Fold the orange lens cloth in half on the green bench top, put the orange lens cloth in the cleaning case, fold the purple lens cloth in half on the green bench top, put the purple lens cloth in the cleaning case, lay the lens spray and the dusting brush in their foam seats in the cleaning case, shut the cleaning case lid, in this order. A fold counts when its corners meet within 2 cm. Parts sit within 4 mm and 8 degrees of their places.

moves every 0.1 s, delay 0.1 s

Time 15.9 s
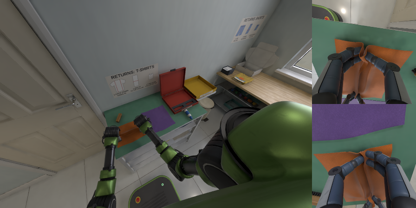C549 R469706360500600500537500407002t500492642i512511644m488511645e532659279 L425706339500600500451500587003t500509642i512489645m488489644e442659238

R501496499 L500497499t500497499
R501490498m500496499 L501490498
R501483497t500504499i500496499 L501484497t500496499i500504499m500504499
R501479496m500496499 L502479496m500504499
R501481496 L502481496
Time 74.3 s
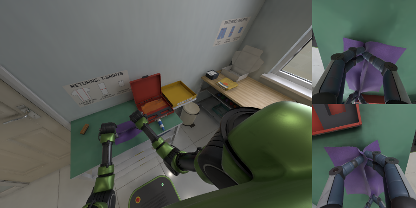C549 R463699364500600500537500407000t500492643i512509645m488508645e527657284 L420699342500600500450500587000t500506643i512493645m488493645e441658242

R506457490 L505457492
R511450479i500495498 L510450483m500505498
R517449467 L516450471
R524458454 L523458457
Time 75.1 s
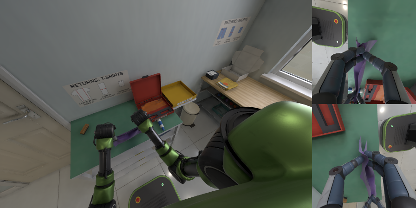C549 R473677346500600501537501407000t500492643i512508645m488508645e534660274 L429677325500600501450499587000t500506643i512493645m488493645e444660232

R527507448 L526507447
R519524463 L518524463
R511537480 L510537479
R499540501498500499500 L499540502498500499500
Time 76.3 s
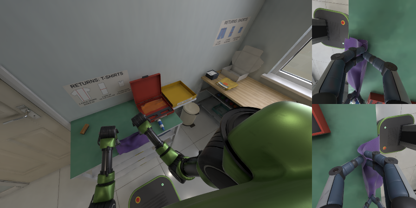C549 R472694347506599489537487408000t500492643i512508645m488508645e531659278 L429694325506599489450513586000t500506643i512493645m488493645e443659237

R474517552493500497500 L474517551493500496500
R477516548493500497500 L475515547493500497500
R478514543493500497500 L478513543493500497500
R482511537494500497500 L481511537494500497500
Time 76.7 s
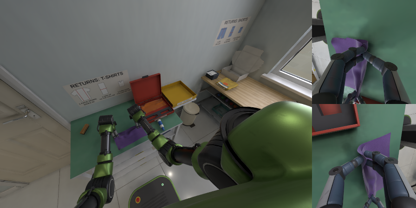C549 R463700365511597478536476410000t500492643i512508645m488508645e519652295 L420701344511597478451524584000t500506643i512493645m488493645e438652257

R485508530496500498500 L485508530496500497500
R490505520498500499500 L490505520
L495502510499500500500
R498500503500500500500
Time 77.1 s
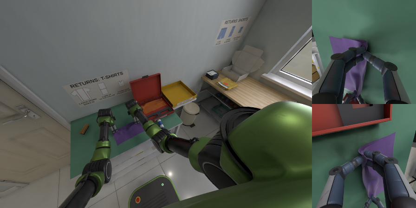C549 R458704376514595472535469412000t500492643i512508645m488508645e510643307 L415704355514595472452531582000t500506643i512493645m488493645e434643271

hold
L500499499
L500499499501500500500
hold
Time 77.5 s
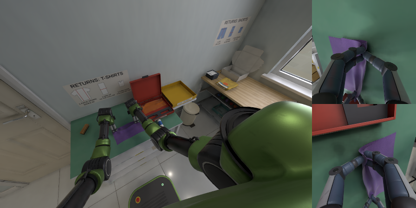C549 R457704377514595472535469412000t500492643i512508645m488508645e509642309 L414704356513595472452531582000t500506643i512493645m488493645e433642272

hold
R501499499
hold
Rm500496499 L500499500
R500498501t500502500i500498499m500498500 L499499501t500498499i500502499m500502499
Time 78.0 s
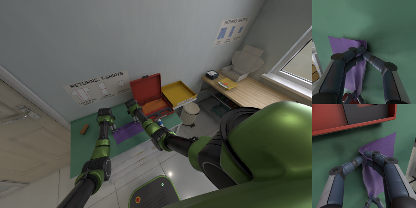C549 R457704377514595472535469412000t500492643i512508645m488508645e509642309 L414704356513595472452531582000t500506643i512493645m488493645e433643272

R500498502t500496502i500504501m500504501 L499499502t500506502i500495501m500495501
R499497503t500493502i500506501m500506501 L499498503t500510502i500492501m500492501
R499497503t500490502i500509501m500509501 L499497503t500511502i500491501m500491501
R499497502i500507501 L499497503t500508501i500493501m500493501
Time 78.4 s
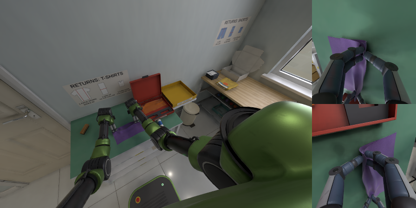C549 R457704378514595472535469412005t500489644i512511646m488511646e509641309 L414704357513595472452531582003t500510644i512490646m488490646e433642273

R499497502t500494500i500506500m500506500 L498497502t500506501i500494501m500494501
R499497502t500496500i500504500m500504500 L498497502t500505500i500495500m500495500
R499497503t500495500i500505500m500505500 L498497502t500505500i500494500m500494500
R499497503 L499497502t500504500
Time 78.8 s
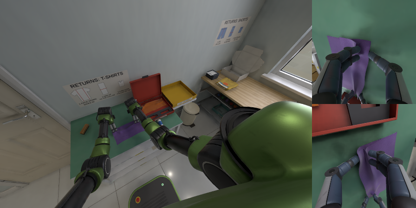C549 R457703379514595472535469412021t500480645i512518647m488518646e509640310 L413703358513595472452531582020t500519646i512482647m488482647e432641274

R499497503t500496500i500504500m500504500 L499497502t500504500i500496500m500496500
R499497502t500498500 L499497502
R499496502501500500500 L499496502
R499495501503500501500 L499495501502500501500
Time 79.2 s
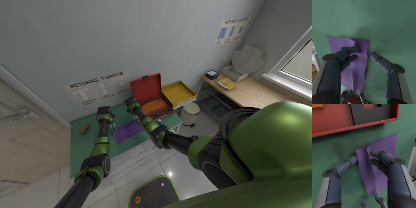C549 R456703380514595472535469412030t500476645i512523647m488523646e508639311 L413703359513595472452531582029t500524646i512477647m488477647e432640275

R500493500504500502500 L500493500504500502500
R500492499506500503500 L501491499506500503500
R501490498506500503500 L501490499506500503500
R501490498507500504500 L501490498507500503500
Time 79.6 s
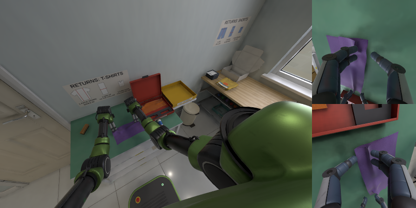C549 R456701380512596475536473411031t500475645i512524647m488523646e509641310 L412701359512596475452527583031t500525646i512477647m488477647e433641273

R502489497507500504500t500497500i500502500m500503500 L501489497507500504500t500502500i500497500m500497500
R503487494509500505500 L503488494509500505500
R505485490510500505500t500498500i500502500m500502500 L505484490510500505500t500502500
R507483486511500505500 L507483486511500506500
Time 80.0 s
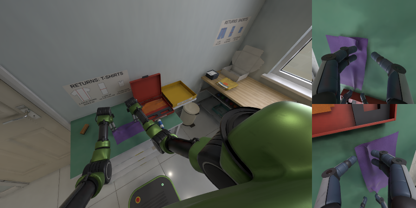C549 R456698380508598483537481409034t500474645i512525647m488525646e512645305 L412698359508598483451519585034t500526646i512475647m488475647e434645268

R508482485511500505500 L508482485512500506500
R507484486510500505500 L507484486510500505500
R506487489508500504500 L506487489508500504500
R504492493505500503500
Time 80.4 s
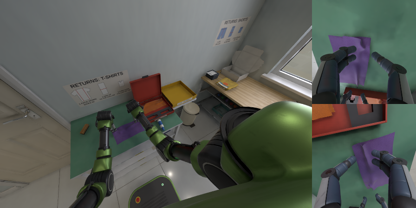C549 R458693377502600495537495407036t500473645i512526647m488526647e517651297 L414693355502600496450505587036t500527646i512474647m488474647e437651259

hold
hold
hold
hold
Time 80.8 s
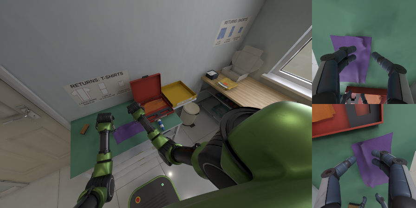C549 R459691375500600500537500407036t500473645i512526647m488526647e520653294 L415691354500600500450500587036t500527646i512474647m488474647e438653255

R501501499503500501500t500498500i500502500m500502500 L501501497503500502500t500502500i500499500m500499500
R501503498506500503500t500495500i500505500m500505500 L502503495506500503500t500505500i500495500m500495500
R502507498511500505500 L504507493511499505500
R503509498514500507500 L506509491515499507500
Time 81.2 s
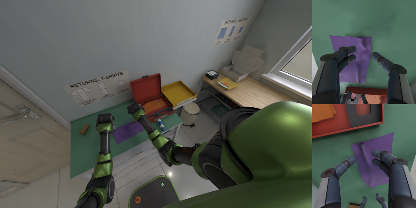C549 R459691375499600502537502407039t500471645i512527647m488527647e521653292 L415691353499600502450498587039t500529646i512473647m488473647e439653253

R504512498518500509500 L508512488518499509500
R505514498520500510500 L508514487520499511500
R505518498519500510500 L507517488519499510500
R504520498516500508500 L506519490516499508500
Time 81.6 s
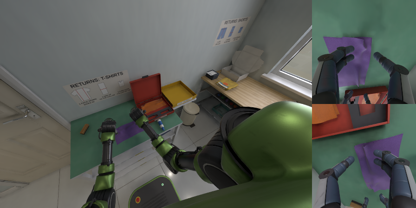C549 R459694375492598516537518409045t500468645i512530647m488531647e527657284 L416694352492598516450482585045t500532646i512469647m488469647e442658241

R502521499511500506500 L504520494511500505500
R501520499 L503520497
R500514499 L502514498
L501508499
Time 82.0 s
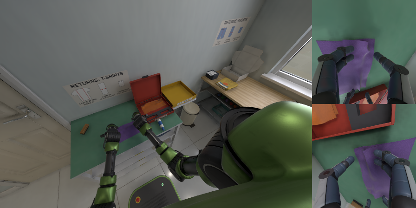C549 R460701376484593533534537413046t500468645i512531647m488531647e532659278 L418701350483593533452463579046t500532646i512469647m488469647e443660231

R501502499
hold
Ri500501500
hold
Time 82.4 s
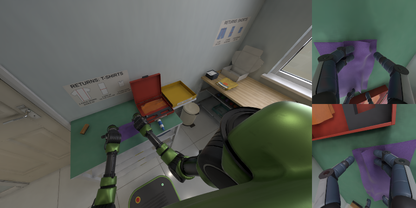C549 R460703376484593534534537414045t500468645i512530647m488531647e533659277 L418703349483593533452463579045t500532646i512470646m488469647e443660231

hold
Ri500502500
R502500498 L501500498
R504500494 L503500494i500498501
R508500489 L507500489
R511499484 L510500485500501500500
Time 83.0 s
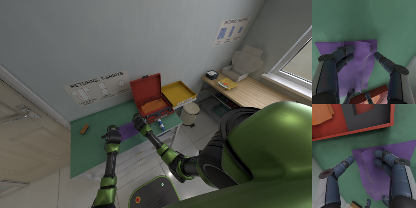C549 R461703375484593534534537414045t500468645i512530646m488531647e533659277 L418703349483593533452463579045t500532646i512471646m488469647e444660230

R514499481500501500500i500503501 L512500482
R515499479 L513500481i500496501
R514500481 L512500481500501500500i500496500
R512500483500501500500 L511500484
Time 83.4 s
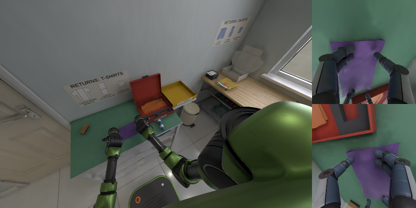C549 R465703369484593534533537413046t500468645i512531647m488531647e537660272 L422703343484593534452463580045t500532646i512471647m488469647e444661225

R509500487 L508500487i500496500
Li500495501
R502495496 L502495496
R501486499 L501487499
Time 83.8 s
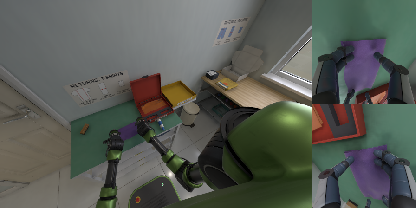C549 R467703366484593534533537413046t500468645i512530647m488531647e541661268 L424703340484593534453463580045t500532646i512469646m488469647e444661221

R497478502496500498500t500501500i500499500m500499500 L497478504496500498500t500499500i500499500m500501500
R492473507489500494500t500504499i500495499m500497499 L492472512489500495500t500495499i500505499m500504499
R486473511482499491500t500503500i500496500m500497500 L486473520482500491500t500496500i500504500m500503500
R483477513477498489500i500498500m500498500 L482477525477500489500i500505500m500504500
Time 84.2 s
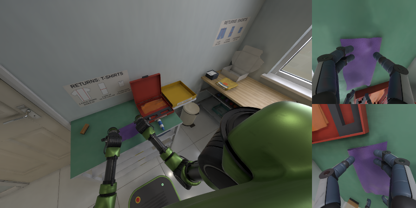C548 R466697367487595528533531411042t500470645i512529646m488529646e539661271 L423697342486595528452469582042t500529645i512469647m488471646e444661224

R483482512477498489500t500506499i500496499m500495499 L483482524477501488500t500499500i500501500m500501500
R486486510480499490500t500501500i500499500m500499500 L485485520481501490500t500494499i500505499m500505499
R491490506486499493500t500504499i500496499m500497499 L490488512486501493500t500498500i500502500m500501500
R495493502t500499501i500499501m500500501 L495492506t500495499i500504499m500504500
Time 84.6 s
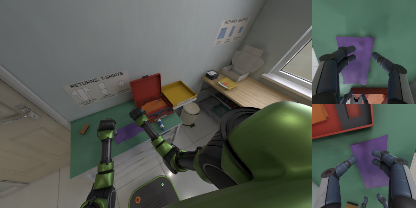C549 R462692370498600505537505407036t500474645i512527646m488526646e526657285 L418692348498600505450495587035t500525645i512473646m488475646e441657244

Rt500502500i500498500m500499500 Lt500502501i500500501m500499501
Rt500499501i500501501m500500501
Li500499500
Lt500502500m500499500
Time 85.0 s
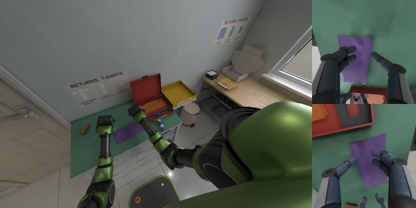C549 R461691370500600500538500407035t500474645i512526647m488526646e522655290 L417690349500600500450500587034t500526646i512474647m488475647e439655251

Rt500499500
hold
R499502501t500502499i500497499m500498499 L500502500t500497499i500501500m500502499
R497506505499500499500t500506499i500495499m500496499 L498507503499499499500t500493499i500504500m500505499
R494513512498500499500t500502500i500498500m500499500 L496514507t500498500i500501500m500501500
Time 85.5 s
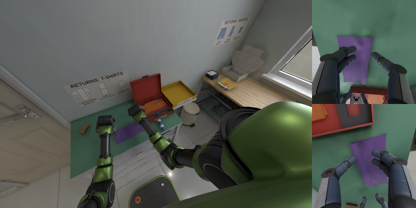C549 R461691370500600500538500407036t500473645i512526647m488526647e522655290 L417691349500600500450500587036t500527645i512474646m488475647e439655251

R490521519497500498500t500504499i500496499m500496499 L493521512497500498500t500496499i500504499m500504499
R489527522497500498500t500498501i500501501m500500501 L493527513t500502501i500500501m500499501
R489529521497500498500i500501500 L493529512497500499500
R492527515 L495527508498500499500i500499501
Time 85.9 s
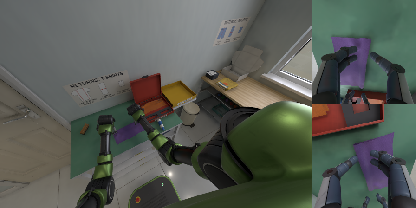C549 R458697375502600497538497407028t500477645i512522646m488522646e519652295 L416697352502600497450503587028t500522645i512477646m488478646e438653254

R496523508499500500500m500501500 L497524504m500499500
R499517502 L499517501t500501500
hold
L500504499
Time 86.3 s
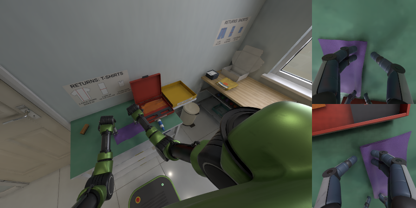C549 R456705379503600495538494407032t500475646i512524647m488524647e516650298 L414705354503600495450506587031t500525646i512476647m488476647e438652257

L500501499
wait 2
R501501499 L501501498
R501501498 L501501497i500500499
R502501495 L502501495
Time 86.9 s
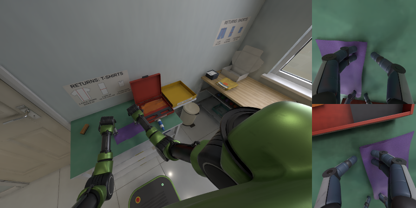C549 R456706379502600495538495407032t500475646i512524646m488524647e516650298 L414706355502600496450505587032t500525646i512476647m488476647e437652257

R504501493 L503501493
R505501491 L504501491
R505501490t500501499 L505501490
R505501490t500502499 L505501490
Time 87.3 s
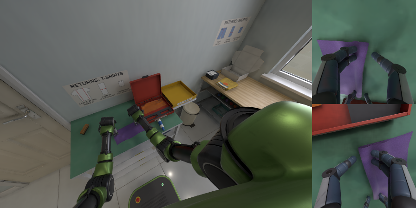C549 R457706378502600496538495407033t500474646i512524646m488524647e517651297 L415706354502600496450505587033t500527646i512476646m488476647e438653255

R504501491t500504499i500497500m500497500 L505501491t500496500i500503501m500503500
R504501493i500498499 L504501492t500496499i500501500
R503501494t500506499i500496499m500495499 L503502493t500492498i500504499m500505499
R503501495t500510497i500493498m500493498 L503502494t500489497i500507498m500508498
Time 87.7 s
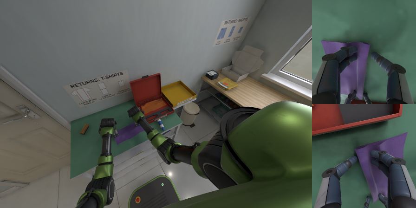C549 R458706376502600496538495407029t500476645i512522646m488522647e519652295 L416706351502600496450505587030t500525646i512477647m488478647e438654253

R503502495t500507498i500496499m500495498 L503502495t500492498i500505499m500505499
R503501495t500508498i500494499m500494498 L503501495t500493498i500506499m500506499
R502500496t500505499i500495499m500495499 L502500496t500494498i500506499m500506499
R502500496t500505499 L502500496t500494498
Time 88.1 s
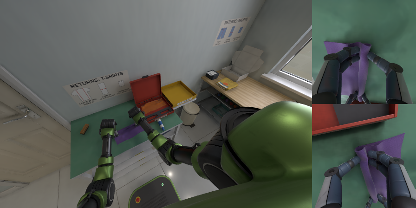C549 R458706374502600495538495407015t500484643i512516644m488516645e519652294 L417706350502600495450505587015t500516643i512483645m488484645e439654252

R502500496t500504499i500497500m500496500 L502500495t500495499i500504499m500504499
R502499495i500497500 L502500495t500496499i500503499m500504499
R503499495t500503500i500497500m500497500 L503500495t500496500i500503500
R503500495t500504500i500497500m500497500 L503500495
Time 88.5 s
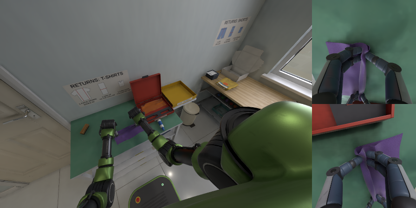C549 R459706373502600495538495407007t500488642i512512644m488512644e520653293 L417706348502600495450505587006t500511642i512488644m488488644e439655250

R503500496i500497500 L503500495i500502500m500503499
R502500497t500504499i500497500m500496499 Lt500496499i500503499m500504499
Rt500505498i500497499 Li500503500
Rt500505498i500497499m500496499
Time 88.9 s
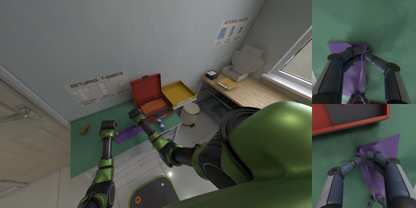C549 R459706372502600495538495407004t500489643i512510644m488510645e521653292 L418706348502600496450505587003t500510642i512489644m488489644e439655249

R500499499t500504499 L500500499
R499494502i500498500 L499495501t500496499i500503499m500504499
R498489505m500497499 L498490504
R495484510i500497500m500496499 L495485510
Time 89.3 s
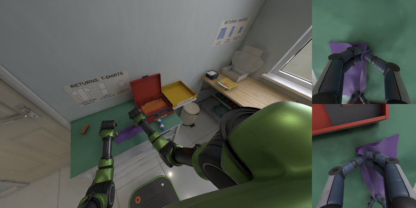C549 R459706372502600495538495407000t500492642i512508644m488509644e521653292 L418706347502600495450505587001t500509642i512490644m488491644e439655249

R493482515t500503499 L492483515t500496499i500503499m500504499
R490484521t500504499 L489484522
R487486526i500497499m500496499 L487486525
R488490525 L487489525t500496498i500504499m500504499
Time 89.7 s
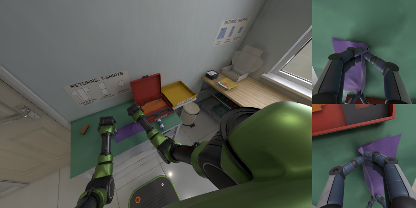C549 R457701377502600495538495408000t500492643i512507644m488508644e518651296 L415701353502600495450505587000t500508643i512491644m488491645e438653254

R489492521t500505498i500496499 L489492521
R493495513 L493495513t500495498
Rm500495499
hold
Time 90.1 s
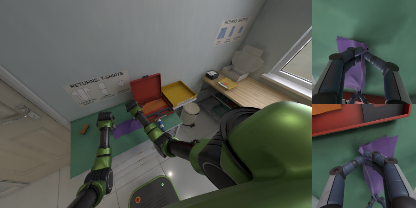C549 R454699383503600495538494407000t500492643i512507645m488508645e514647302 L412699359503600495450506587000t500508643i512491644m488491645e436650261

R501498500 L500498499
hold
Rt500506498i500496499 Lm500505498
hold
Rm500495498 L500500500
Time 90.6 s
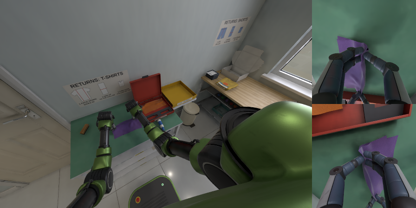C549 R454698384502600495538495407000t500492643i512507645m488508645e513647303 L412698359502600495450505587000t500508643i512491644m488491645e436649262

R500501500498500499500i500495498 L499502501498500499500
R500504501495500497500 L498504504495500498500
R499507502492500496500m500494498 L497506506491500496500
R499509503489500495500 L496509509489500495500
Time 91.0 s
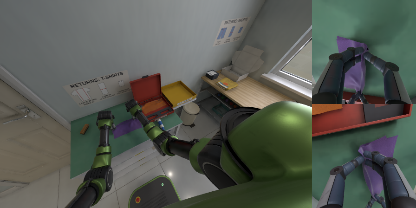C549 R454699384504600492537491408000t500492643i512507645m488508645e512646304 L412699360504600492450508586000t500508643i512491644m488491645e436648264

R499510504488500494500t500506497 L496510510488500494500
R500510504487500493500 L496510510488500493500
R500509503489500494500 L496508508489500494500
R500506502491500495500 L496506506491500495500
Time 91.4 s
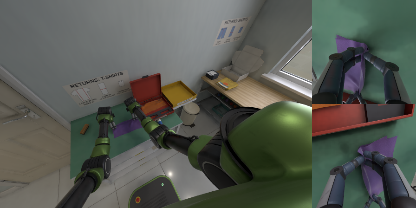C549 R453703385510597479537477410000t500492643i512507645m488507645e508639311 L411703363510597479451523584000t500508643i512491644m488491645e433641273

R500503500494500497500 L498504503494500497500
R501501499 L499501501
hold
hold
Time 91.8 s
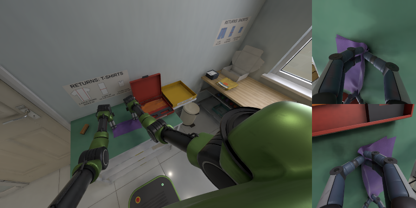C549 R453704385514595472536469412000t500492643i512507645m488507645e504633316 L410704364514595472452531582000t500508643i512491644m488491645e430634281

hold
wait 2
R500500500t500506498i500496499m500496498 L500498500t500496499m500504499
R499499501t500501500i500501500m500500499 L499497501t500497499i500503500m500503499
R499499502t500494502i500506502m500505501 L499497502t500499500i500501500m500501499
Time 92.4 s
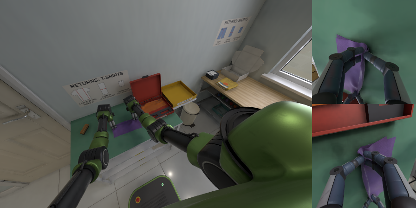C549 R453704386514595472536469412000t500492643i512506645m488507645e504633317 L410704364513595472452531582000t500508643i512491644m488491645e430634281

R499498502t500492502i500508502m500507501 L498497502t500505501i500496501m500496500
R499497502t500488502i500511502m500510502 L499497502t500510502i500492501m500492501
R499496502t500494501i500506501m500506501 L499497502t500509502
R499496502t500494500i500506500m500507500 L499497502t500509501i500492501m500492501
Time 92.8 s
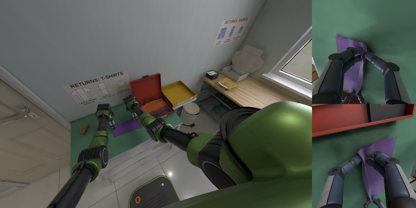C549 R453704386514595472536469412011t500485645i512514647m488513646e504632318 L409704365513595472452531582007t500512644i512488646m488488645e430633282

R499497503m500504500 L499497502
R499497503t500495500i500505500m500505500 L499497502t500506500i500494500m500494500
R499497502i500504500 L499497502m500495500
R499497502t500496500i500504500m500504500 L499496502t500504500i500496500
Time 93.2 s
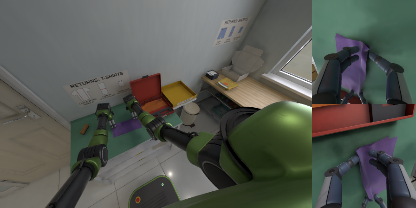C549 R452703388514595472536469412023t500479645i512519647m488520647e503630319 L409703366513595472452531582024t500521645i512480646m488480646e429632283

R499496502 L499496502
R499495501502500501500 L499495501502500501500
R500493500504500502500 L500494500504500502500
R500492499505500503500 L500492499505500503500
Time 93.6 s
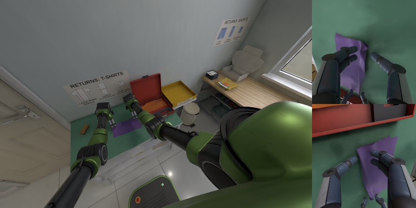C549 R452702389514595473536469412031t500475646i512523647m488523647e502629320 L408702367513595473452530582031t500525645i512477646m488477646e429631284

R501490498506500503500 L501490499506500503500
R501490498507500503500 L501489498507500503500
R502489497507500504500t500498500i500503500m500502500 L502489497507500504500t500502500i500497500m500497500
R503487494509500504500 L503488494508500504500
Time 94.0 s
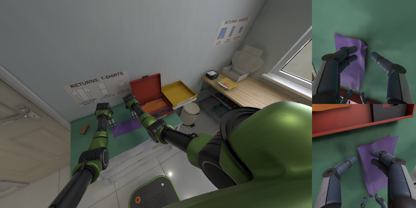C549 R452700389511597478536475410031t500475645i512523647m488524647e505634316 L408700368511597478452525584031t500525645i512477646m488477646e430635280

R505485490510500505500t500498500m500502500 L505485491510500505500i500498500
R507483487511500506500 L506483487511500506500
R508482485511500506500 L507482485512500506500
R508484486510500505500 L507484485510500505500
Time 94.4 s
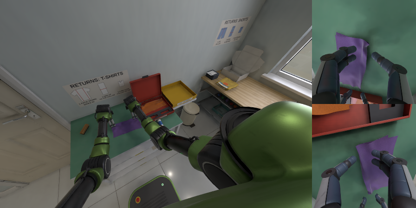C549 R453696387506599489537488408036t500473646i512526647m488526647e510642308 L409696366505599489451512586036t500527645i512474646m488474646e433642272

R506487488509500504500 L506487488509500504500
R504491492 L504491492
hold
hold
